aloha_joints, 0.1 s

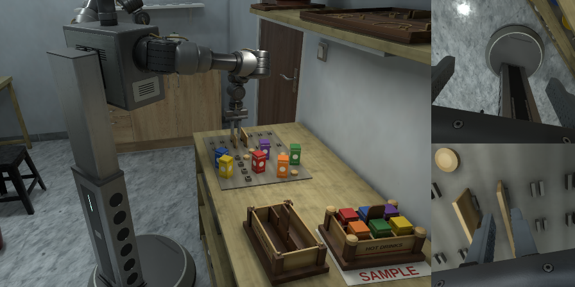R joints 79 27 -107 88 -68 -9 100, 519 -224 97, 0 0 -100, -78 63 0, 20. L joints 136 29 -111 144 -59 25 -155, 338 189 415, 0 0 -100, 0 -100 0, 110. Torso joints 864. Base. Camera -636 -1092 770, 67 58 -46, 65 -76 -2
[2.366, 0.502, -1.939, 2.515, -1.031, 0.436, -2.710, 1.00, 1.378, 0.479, -1.867, 1.544, -1.184, -0.158, 1.743, 0.18, 0.864, 0.000, 0.000, 0.000]

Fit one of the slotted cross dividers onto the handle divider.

[2.366, 0.502, -1.939, 2.515, -1.031, 0.437, -2.710, 1.00, 1.372, 0.480, -1.869, 1.543, -1.177, -0.164, 1.739, 0.18, 0.864, 0.000, 0.000, 0.000]
